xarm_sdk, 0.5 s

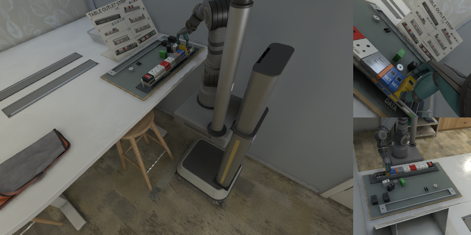R 370 -184 1085, -1 0 -100, 100 1 -1, 40, tips 13 12 105, 17 64 105, 3 65 105. Base. Camera -225 619 1607, 42 -48 -77, -80 -60 -6
arm.set_servo_cartesian([369.5, -183.8, 1085.5, -179.5, -0.3, 90.7])
arm.set_gripper_position(419)
arm.move_thumb(13.0, 12.1, 104.6)
arm.move_index(17.4, 64.4, 105.3)
arm.move_middle(3.0, 64.5, 105.1)
base.move(0.0, 0.0, 0.0)

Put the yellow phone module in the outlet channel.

arm.set_servo_cartesian([370.1, -183.9, 1075.8, -179.5, -0.3, 90.7])
arm.set_gripper_position(264)
arm.move_thumb(12.9, 29.3, 101.6)
arm.move_index(17.0, 52.9, 103.4)
arm.move_middle(3.3, 57.3, 103.2)
base.move(0.0, -0.1, 0.0)
